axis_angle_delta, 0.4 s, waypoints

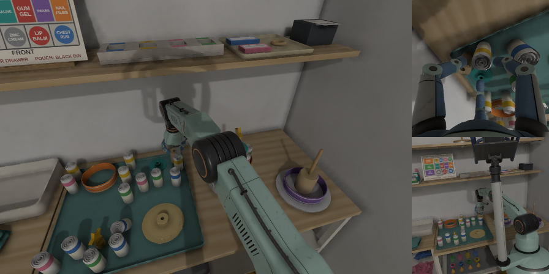R 708 64 115, 11 -1 -99, -50 86 -6, 56, tips 0 -37 147, 31 18 147, -31 18 147. Base. Camera 51 178 730, 72 -29 -63, -37 -93 0

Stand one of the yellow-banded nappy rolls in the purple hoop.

position: 0.0 -0.1 -2.7; gripper: 5.8; thumb: 0.0 0.0 0.0; index: 0.1 0.1 0.0; middle: -0.1 0.0 0.0
